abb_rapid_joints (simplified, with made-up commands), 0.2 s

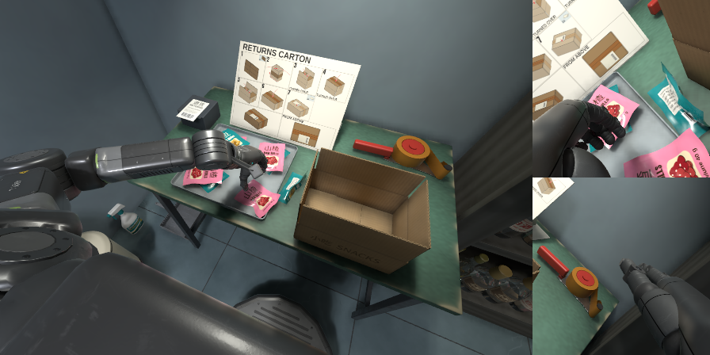R joints 33 99 -36 125 71 -32 29, 426 -362 1041, 27 7 -96, 93 25 28, 30, tips 56 104 75, 27 144 97, 4 154 102, -17 145 98, -40 123 85. L joints 40 60 -60 121 36 -60 52, 422 217 851, -2 -6 -100, -98 19 1, 68, tips 15 -5 125, 21 -88 125, 4 -88 125, -12 -89 121, -28 -90 109. Torso joints 319. Base. Head 22 53. Camera 70 28 1401, 54 23 -81, 38 -92 -1
T_ROB_R: MoveAbsJ [33.0,98.6,-36.4,125.0,70.7,-31.8,28.7], v10, fine, tool0;
T_ROB_R: g_MoveTo 30.0;
T_ROB_R: Set_thumb [55.7,103.7,74.7];
T_ROB_R: Set_index [26.5,143.9,96.8];
T_ROB_R: Set_middle [4.3,153.6,102.0];
T_ROB_R: Set_ring [-17.4,144.8,97.6];
T_ROB_R: Set_little [-39.6,122.5,84.9];
T_ROB_L: MoveAbsJ [40.1,60.2,-60.0,120.6,36.2,-60.3,52.3], v10, fine, tool0;
T_ROB_L: g_MoveTo 67.7;
T_ROB_L: Set_thumb [14.7,-5.4,124.7];
T_ROB_L: Set_index [21.1,-87.8,125.3];
T_ROB_L: Set_middle [3.6,-88.4,125.4];
T_ROB_L: Set_ring [-12.2,-88.9,121.3];
T_ROB_L: Set_little [-27.7,-89.9,108.7];
Set_torso [318.8];
Set_base [0.0,0.0,0.0];
Set_head [22.4,53.0];

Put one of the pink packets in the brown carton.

T_ROB_R: g_MoveTo 29.7;
T_ROB_R: Set_ring [-17.4,144.9,97.5];
T_ROB_L: MoveAbsJ [39.5,60.3,-60.5,119.8,36.5,-57.7,50.4], v40, fine, tool0;
T_ROB_L: g_MoveTo 67.3;
T_ROB_L: Set_thumb [14.8,-5.5,124.7];
T_ROB_L: Set_index [21.0,-88.0,125.3];
T_ROB_L: Set_middle [3.7,-88.6,125.4];
T_ROB_L: Set_ring [-12.2,-88.4,121.3];
T_ROB_L: Set_little [-27.7,-89.2,108.6];
Set_base [-0.1,-0.1,0.0];
Set_head [22.4,52.9];
